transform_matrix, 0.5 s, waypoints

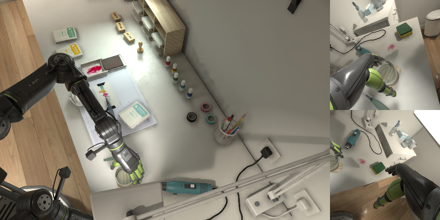R 419 79 186, 0 0 -100, 100 0 0, 96, tips 15 -12 123, 21 106 124, 4 106 125, -13 107 122, -28 104 102. L 434 301 51, -4 -18 -98, -97 25 0, 96, tips 16 9 124, 21 -106 124, 4 -102 125, -12 -101 122, -27 -100 105. Camera 607 -7 1112, -10 51 -85, 94 32 9
right matrix: 0.001 1.000 -0.002 0.419 1.000 -0.001 -0.002 0.079 -0.002 -0.002 -1.000 0.186; gripper: 0.096; thumb: 0.015 -0.012 0.123; index: 0.021 0.106 0.124; middle: 0.004 0.106 0.125; ring: -0.013 0.107 0.122; little: -0.028 0.104 0.102
left matrix: -0.250 -0.967 -0.042 0.434 -0.951 0.253 -0.179 0.301 0.184 -0.005 -0.983 0.051; gripper: 0.096; thumb: 0.016 0.009 0.124; index: 0.021 -0.106 0.124; middle: 0.004 -0.102 0.125; ring: -0.012 -0.101 0.122; little: -0.027 -0.100 0.105

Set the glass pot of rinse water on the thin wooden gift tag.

right matrix: 0.001 1.000 -0.001 0.419 1.000 -0.001 -0.001 0.079 -0.001 -0.001 -1.000 0.186
left matrix: -0.250 -0.967 -0.042 0.430 -0.951 0.253 -0.179 0.308 0.184 -0.005 -0.983 0.095; gripper: 0.094; thumb: 0.015 0.007 0.124; index: 0.021 -0.102 0.126; little: -0.028 -0.102 0.104
